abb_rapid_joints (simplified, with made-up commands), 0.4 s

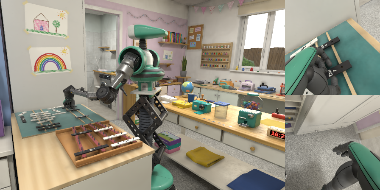R joints -15 8 0 139 0 -98 0, 316 -242 64, -24 -14 -96, 97 1 -24, 96, tips 15 -12 123, 21 106 124, 4 106 125, -13 107 122, -28 104 102. L joints 23 36 -19 84 64 -63 -22, 516 229 12, -11 -17 -98, -84 55 0, 16, tips 17 -25 106, 17 -69 108, 6 -44 74, -10 -40 66, -22 -39 60. Torso joints 321. Base. Camera -434 1376 442, 30 -93 -20, -95 -31 3
T_ROB_R: MoveAbsJ [-14.8,7.8,0.1,138.5,-0.1,-97.5,-0.5], v10, fine, tool0;
T_ROB_R: g_MoveTo 96.0;
T_ROB_R: Set_thumb [15.0,-12.1,123.1];
T_ROB_R: Set_index [21.1,105.7,124.2];
T_ROB_R: Set_middle [4.0,106.3,125.3];
T_ROB_R: Set_ring [-12.5,106.7,121.6];
T_ROB_R: Set_little [-28.1,104.4,102.2];
T_ROB_L: MoveAbsJ [22.6,35.6,-19.2,84.4,63.6,-62.8,-22.4], v10, fine, tool0;
T_ROB_L: g_MoveTo 16.4;
T_ROB_L: Set_thumb [16.8,-24.9,106.4];
T_ROB_L: Set_index [17.2,-68.7,108.2];
T_ROB_L: Set_middle [6.4,-43.9,73.7];
T_ROB_L: Set_ring [-10.1,-40.1,66.2];
T_ROB_L: Set_little [-21.7,-38.8,59.9];
Set_torso [321.1];
Set_base [0.0,0.0,0.0];

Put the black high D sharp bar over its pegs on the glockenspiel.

T_ROB_R: Set_thumb [14.9,-12.0,123.1];
T_ROB_L: MoveAbsJ [22.5,35.6,-19.2,84.4,63.6,-62.7,-22.4], v10, fine, tool0;
T_ROB_L: g_MoveTo 8.3;
T_ROB_L: Set_thumb [17.8,-29.9,106.4];
T_ROB_L: Set_index [18.2,-62.7,108.2];
T_ROB_L: Set_middle [6.4,-43.9,73.8];
T_ROB_L: Set_little [-21.4,-38.7,60.0];
Set_base [0.1,0.0,0.0];
